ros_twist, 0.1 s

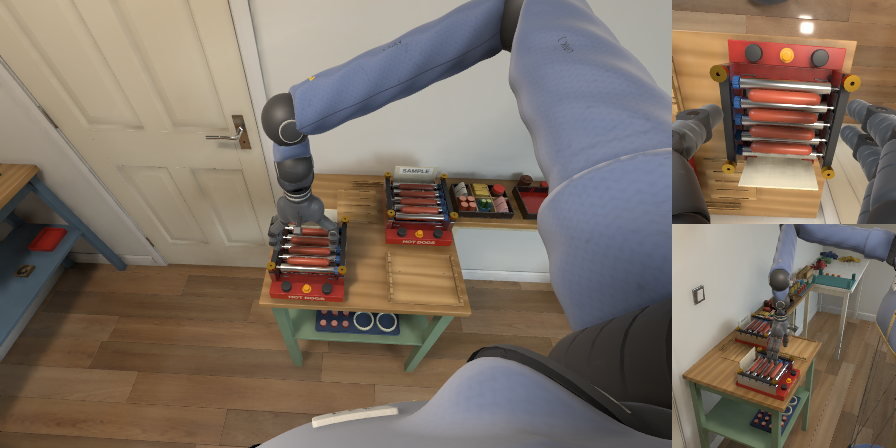R 608 -109 204, 1 0 -100, 38 92 0, 127, tips 0 -75 176, 15 74 178, -15 74 178. Base. Head -19 51. Camera 129 -31 868, 59 -20 -78, -33 -94 0

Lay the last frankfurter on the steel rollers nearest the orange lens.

twist: {linear: {x: -0.005, y: 0.003, z: 0.035}, angular: {x: 0.00, y: 0.00, z: 0.00}}
gripper: {position: 0.127}
thumb: {thumb_x: 0.000, thumb_y: 0.000, thumb_z: 0.000}
index: {index_x: 0.000, index_y: 0.000, index_z: 0.000}
middle: {middle_x: 0.000, middle_y: 0.000, middle_z: 0.000}
cmd_vel: {linear: {x: 0.000, y: 0.000}, angular: {z: 0.00}}
head: {pan: 0.00, tilt: 0.00}
